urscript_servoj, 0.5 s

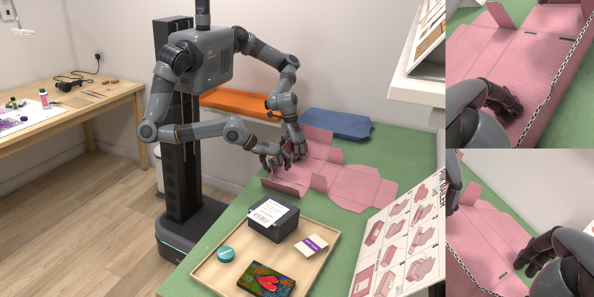R joints -13 27 -15 125 22 -47 1, 511 -193 69, 32 14 -94, 86 38 34, 50, tips 17 16 124, 27 82 125, 6 83 124, -13 40 65. L joints 52 43 -79 113 38 -68 63, 480 9 30, -22 10 -97, -89 40 24, 80, tips 17 2 124, 28 -96 124, 6 -94 124, -13 -40 67. Torso joints 675. Base. Camera 904 -1203 741, -47 74 -49, 85 53 1
servoj([-0.2197, 0.4648, -0.2663, 2.1858, 0.3855, -0.8213, 0.0112]) # right
rq_move(122) # right
set_thumb([0.017, 0.016, 0.124]) # right
set_index([0.027, 0.082, 0.125]) # right
set_middle([0.006, 0.083, 0.124]) # right
set_ring([-0.013, 0.040, 0.065]) # right
servoj([0.9056, 0.7554, -1.3741, 1.9637, 0.6633, -1.1790, 1.0983]) # left
rq_move(42) # left
set_thumb([0.017, 0.002, 0.124]) # left
set_index([0.028, -0.096, 0.124]) # left
set_middle([0.006, -0.094, 0.124]) # left
set_ring([-0.013, -0.040, 0.067]) # left
set_torso([0.675])
set_base([0.000, 0.000, 0.0000])

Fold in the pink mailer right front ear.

servoj([0.0367, 0.6369, -0.3721, 2.0724, 0.8806, -0.8291, -0.2857]) # right
rq_move(73) # right
set_thumb([0.016, 0.001, 0.123]) # right
set_index([0.027, 0.085, 0.125]) # right
set_middle([0.006, 0.086, 0.125]) # right
set_ring([-0.013, 0.040, 0.067]) # right
servoj([0.9090, 0.7408, -1.3800, 1.9347, 0.6973, -1.1789, 1.0800]) # left
rq_move(21) # left
set_thumb([0.017, 0.003, 0.124]) # left
set_index([0.029, -0.102, 0.123]) # left
set_middle([0.006, -0.101, 0.124]) # left
set_ring([-0.013, -0.040, 0.066]) # left
